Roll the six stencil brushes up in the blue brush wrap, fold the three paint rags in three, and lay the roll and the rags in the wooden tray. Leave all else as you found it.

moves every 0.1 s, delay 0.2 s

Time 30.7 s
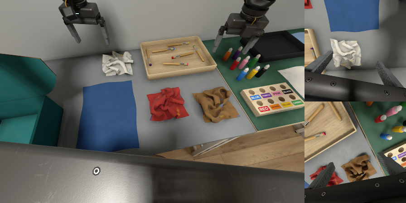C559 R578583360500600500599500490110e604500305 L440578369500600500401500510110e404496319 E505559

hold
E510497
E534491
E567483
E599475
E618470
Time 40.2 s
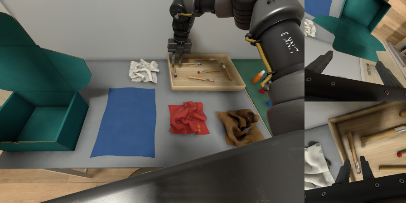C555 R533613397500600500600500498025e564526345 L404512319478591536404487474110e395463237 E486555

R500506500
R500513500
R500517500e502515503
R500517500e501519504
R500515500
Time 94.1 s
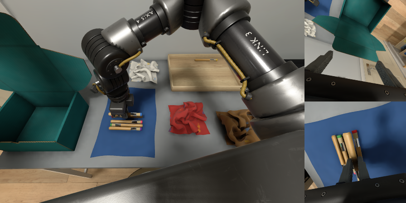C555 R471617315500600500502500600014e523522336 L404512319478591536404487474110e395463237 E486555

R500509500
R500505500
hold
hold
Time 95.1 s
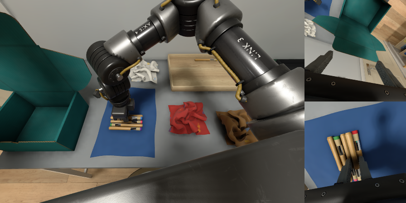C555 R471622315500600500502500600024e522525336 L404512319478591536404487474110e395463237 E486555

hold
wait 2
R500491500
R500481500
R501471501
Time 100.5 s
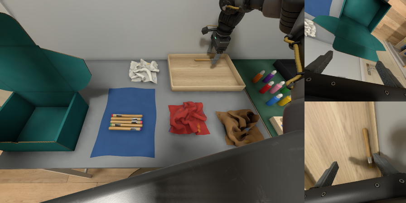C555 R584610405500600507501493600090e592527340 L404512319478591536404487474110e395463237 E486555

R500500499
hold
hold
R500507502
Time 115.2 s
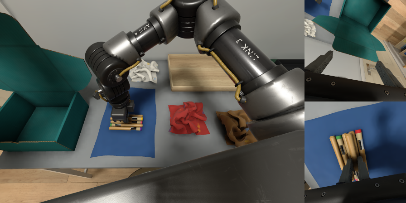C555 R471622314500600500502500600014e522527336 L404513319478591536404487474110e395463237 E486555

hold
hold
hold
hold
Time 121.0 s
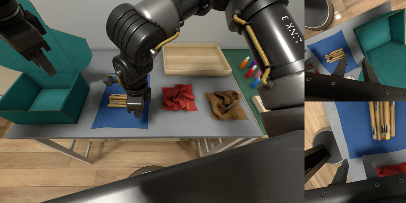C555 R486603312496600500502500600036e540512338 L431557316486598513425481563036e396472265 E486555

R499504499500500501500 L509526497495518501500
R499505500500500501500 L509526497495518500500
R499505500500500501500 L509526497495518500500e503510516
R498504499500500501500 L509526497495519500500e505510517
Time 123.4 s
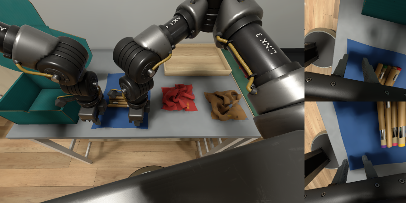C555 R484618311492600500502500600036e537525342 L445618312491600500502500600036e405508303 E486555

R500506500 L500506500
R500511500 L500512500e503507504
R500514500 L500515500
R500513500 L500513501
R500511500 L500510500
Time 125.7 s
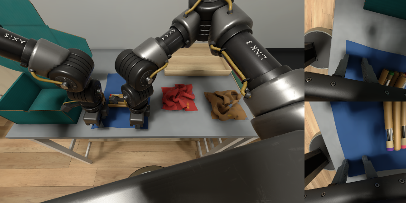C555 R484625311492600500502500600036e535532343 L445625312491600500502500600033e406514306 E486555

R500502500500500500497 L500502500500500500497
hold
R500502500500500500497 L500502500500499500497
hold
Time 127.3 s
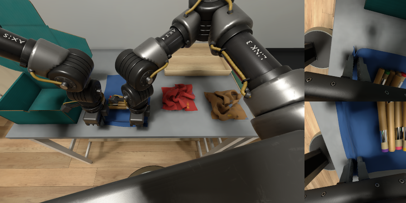C555 R484625311491600500502500600012e535532343 L445625312492600500502500600011e406514306 E486555

R500502500500500500497
hold
R500502500500500500497
hold
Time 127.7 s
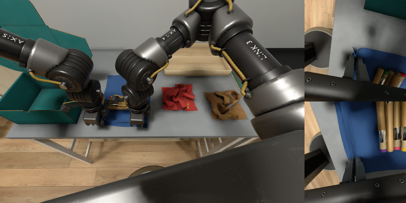C555 R484625311491600500502500600004e535532343 L445625312492600500502500600008e406514306 E486555

hold
hold
hold
R500502500500500500508
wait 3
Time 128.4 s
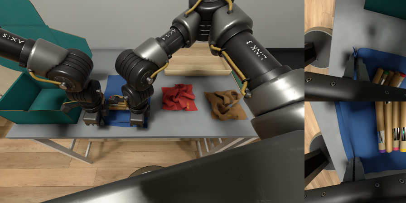C555 R484625311491600500502500600002e535532343 L445625312492600500502500600008e406514306 E486555

hold
hold
R500502500500500500505 L500503500499500501497
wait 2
L499503500500500500505
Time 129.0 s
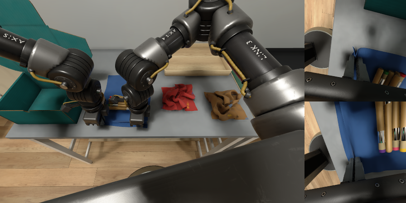C555 R484625311491600500502500600002e535532343 L445625312491600500502501600008e406514306 E486555

hold
hold
L499503500500500500505
hold
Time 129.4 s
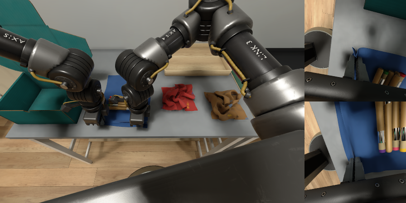C555 R484625311491600500502500600002e535532343 L445625312492600500502500600006e406514306 E486555

hold
R501498502 L500498501500500500505
R501493503 L500493502
R500487505e505485499 L500488504499500500505
R500483506 L500484505499500500505
R500483508 L500483508
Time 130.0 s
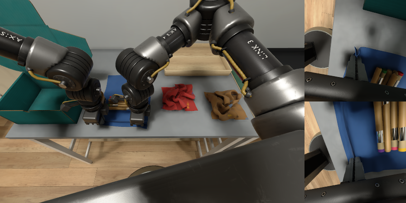C555 R484623312491600500502500600002e537530342 L445623313492600500502500600002e406512305 E486555

R500484509 L500484510
R500485512 L500485512
R501486513 L500486512
R501488514 L500488513
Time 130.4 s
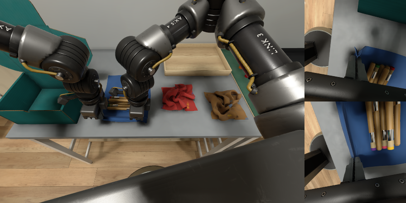C555 R484617315491600500502500600002e540524342 L445617316492600499502501600002e405507303 E486555

R500489514 L500489514e506491497
R500490515 L500490516501500501500e507492498
R501491517 L501491517e506494499
R501492517 L501492517e504497500
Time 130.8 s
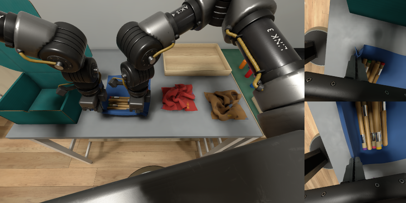C555 R484612321491600500502500600002e543521342 L445612322492600499502501600002e407504302 E486555

R500493517 L500493517e504498501
R500495516 L500495515e504499501
R501496514 L500496514e504500501
R501497511 L500497511e504500501
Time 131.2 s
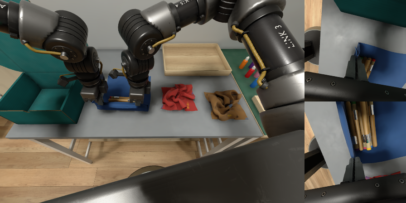C555 R484609327491600500502500600002e546519342 L445609328491600500502500600002e408503302 E486555

R501498508 L500498509e503500501
R500499505 Le502500501
L500500501
hold
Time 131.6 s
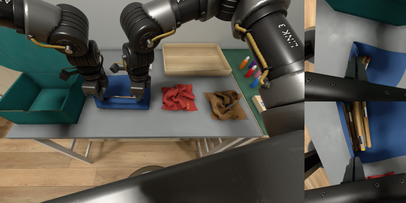C555 R484608332491600500502500600002e548519342 L445608333491600500502500600002e410503302 E486555

hold
hold
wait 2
R501501499
hold
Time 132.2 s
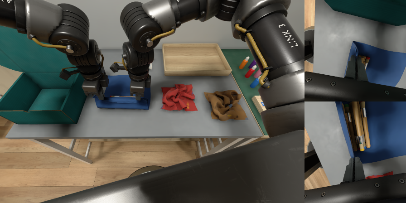C555 R484608332491600500502500600002e547519342 L445608333491600500502500600002e410503302 E486555

hold
hold
R500500505 L500500505
R500500510 L500500510
R501500515 L500501514
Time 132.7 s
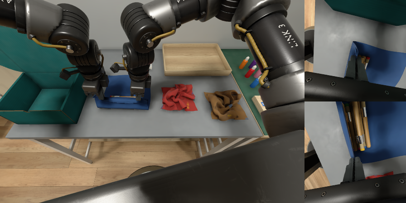C555 R485608332491600500502500600002e548519342 L445608333491600500502500600002e410503302 E486555

R501501516 L500502516
R500504516 L500504516
R500507515 L500506516
R500509514 L500509514
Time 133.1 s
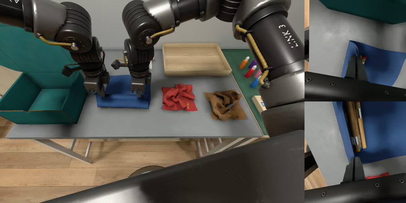C555 R485608337491600500502500600002e549520343 L445608338491600500502500600002e412505304 E486555

R501510514 L500510514e501517508
R501510513 L500510512
R500510511 L500511510
R500509508 L500509508
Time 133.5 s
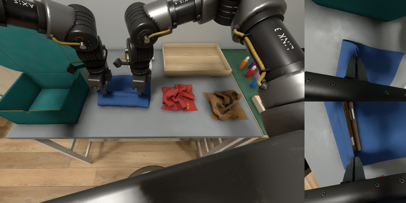C555 R485612343491600500502500600002e549523343 L445612344491600500502501600002e413511307 E486555

R500507505 L500507506
hold
R500501501 L500501501
hold
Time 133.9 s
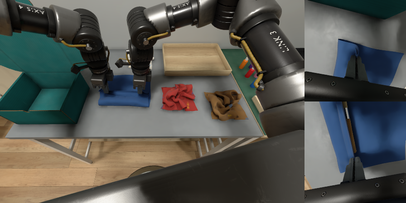C555 R485615346491600500502500600002e548525344 L446615347491600500502500600002e415514308 E486555

hold
hold
R501502504500500502500 L500502504500500503500
R501504507500500505500 L500505508500500506500e515509507
R501507510499500507500 L500507510500500507500e519513509
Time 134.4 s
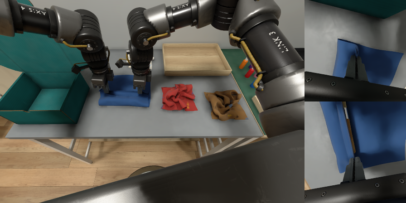C555 R485615347491600500502500600002e549526344 L446615348491600500502500600002e416514309 E486555

R501509511499500507500 L501509510500500507500e519514508
R500511509500500505500 L500510508500500505500
R500511506 L499511506
R500510503 L499510504
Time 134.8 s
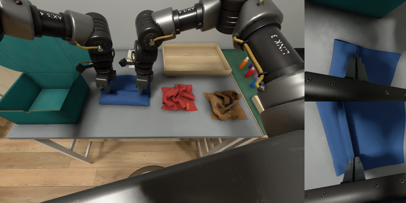C555 R485619351482598499502501600002e555530346 L446619351482598499502501600002e423519312 E486555

R500508503 L499509503
L500505502
hold
hold
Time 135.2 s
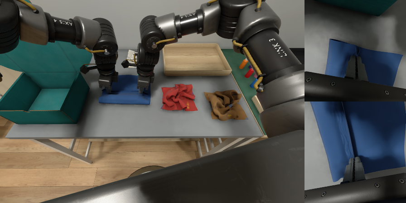C555 R485622352481598500502501600002e556533346 L446622353481598500502501600002e424522313 E486555

hold
hold
R500500500500500500520 L500501500500500500520
R500499500e498495499 L500499500
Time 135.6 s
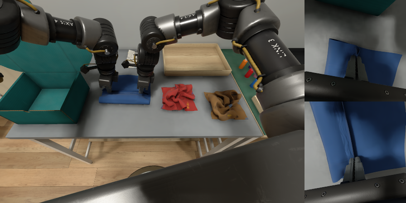C555 R485622352481598500502500600002e555533346 L446622353481598500502501600002e424522313 E486555

L500499500
hold
hold
hold
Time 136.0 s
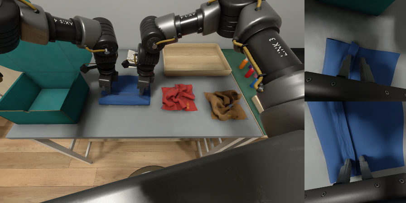C555 R485622352481598500502501600022e555532346 L446621353481598500501501600022e424521313 E486555

hold
R500499507500500501500 L500497500500500501500
R500498513500500502500 L501493501500500503500
R501496518500500503500 L502490502500500504500
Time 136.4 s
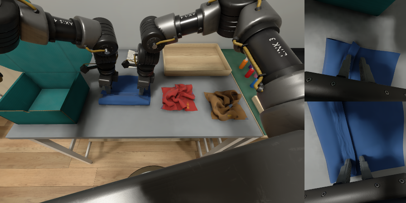C555 R485622352481598500502501600022e556532346 L446621353481598500501501600022e424521313 E486555

R501495518500500504500 L504489502500500504500
R501489514 L503486501
R500484509 L503484499
R500481505 L502482498
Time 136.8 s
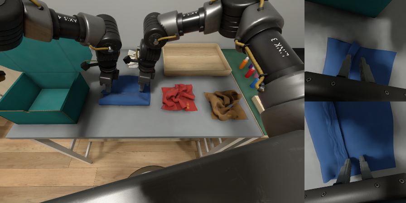C555 R485620359476597500502501600022e558532346 L447617354476597500501501600022e429519312 E486555

R500483502500500500500 L502484497
R500486502 L502487499
R501489502 L502490499
hold
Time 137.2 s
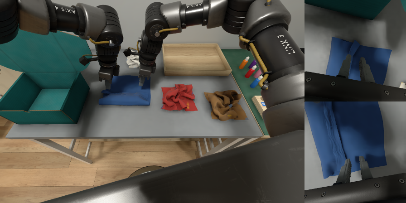C555 R486614361476597500502501600022e559528345 L448611353476597500501501600022e429514311 E486555

R500498500 L500498499
hold
hold
hold
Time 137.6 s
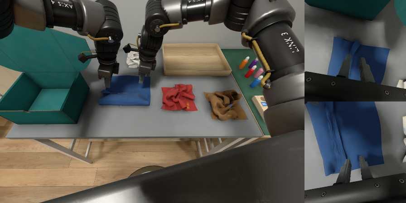C555 R486611361476597500502501600022e559527345 L448609353476597500501501600022e429513311 E486555

L499494495
R499499499 L497488488500500499500
R498499499500500499500 L494481481500501498500
R497498499500500498500 L492477477500500497500
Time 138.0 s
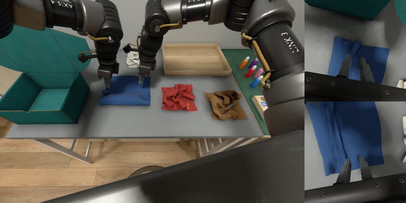C555 R486611361476597500502501600022e559527345 L448608352476597500501501600022e427511309 E486555

R496498499500500498500 L491472472500500496500
R493499498500500497500 L489470469499500495500e467472478
R486501498499500495500 L484470466499500495500
R477502498499500492500 L480473464499500495500
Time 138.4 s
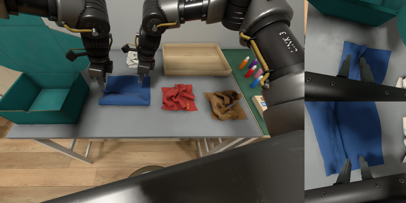C555 R484611361478598499502501600022e556526345 L445598342481598500502500600022e415502303 E486555

R470504498499500490500 L476477464500500494500
R468505498499500490500 L474479466500500494500
R470506498498500491500 L476480468499500494500
R474506498499499492500 L479482470499500495500
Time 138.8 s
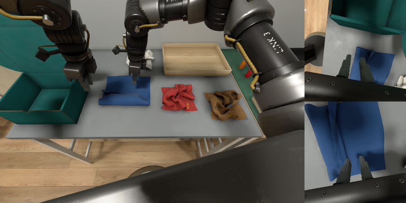C555 R475612361489599498502503600022e536526341 L437587328488599500502500600022e397494291 E486555

R482510498499500494500 L481486474499500495500
R489514499500500496500 L481489477500500496500
R495516500 L483492481500500496500e476497475
R499516500 L486494484499500497500
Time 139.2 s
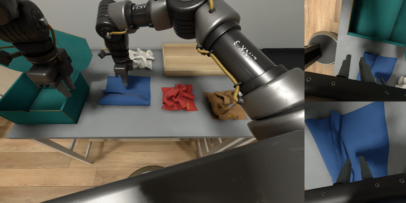C555 R466615360499600495502505600022e519529336 L428581317495600500502500600022e383492279 E486555

R501514500 L490496488499500498500
R501511499 L492497491
R500505500 L495498495500500499500
hold
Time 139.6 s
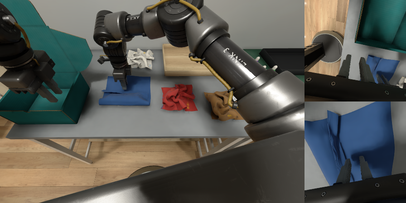C555 R465622360500600496502504600022e517533336 L422579311499600500502500600022e376492272 E486555

hold
R501500500
hold
hold
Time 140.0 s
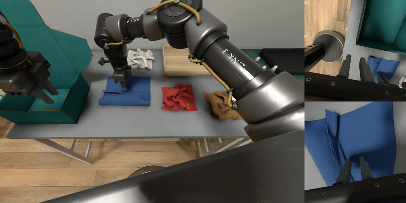C555 R465622360500600496502504600022e518534336 L421578310500600500502500600022e375492272 E486555

R500503500
R500506500
R500507500e498501499
R500506500499500500500
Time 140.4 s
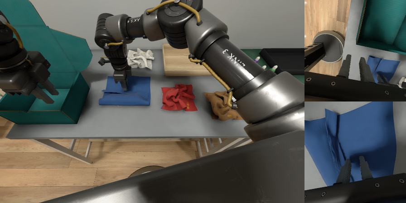C555 R465623360500600496502504600022e518534336 L421578310500600500502500600022e375492272 E486555

R500504500
R500504500
hold
hold
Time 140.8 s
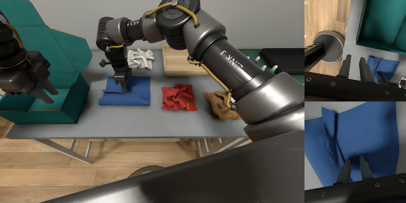C555 R465625360500600495502505600022e517535336 L421578310500600500502500600022e375492271 E486555

R500502500500500500514
hold
hold
hold
